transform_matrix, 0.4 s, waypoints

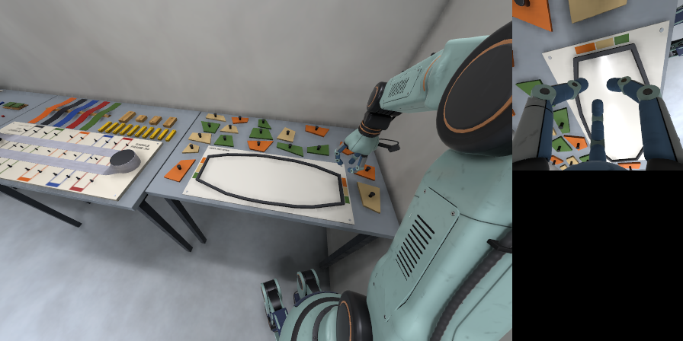R 378 -232 142, 0 -1 -100, -38 92 -1, 30, tips 0 -24 146, 20 11 146, -20 12 146. Base. Head -13 51. Camera 51 193 615, 61 -15 -78, -23 -97 0
matrix: -0.924 -0.384 0.004 0.378 -0.384 0.923 -0.011 -0.232 0.000 -0.012 -1.000 0.142; gripper: 0.030; thumb: 0.000 -0.024 0.146; index: 0.020 0.011 0.146; middle: -0.020 0.012 0.146
base: 0.000 0.000 0.000
head: -0.232 0.887

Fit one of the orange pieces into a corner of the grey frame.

matrix: -0.923 -0.384 0.005 0.379 -0.384 0.923 -0.011 -0.231 0.000 -0.012 -1.000 0.090; gripper: 0.031; index: 0.020 0.012 0.146; middle: -0.021 0.012 0.146
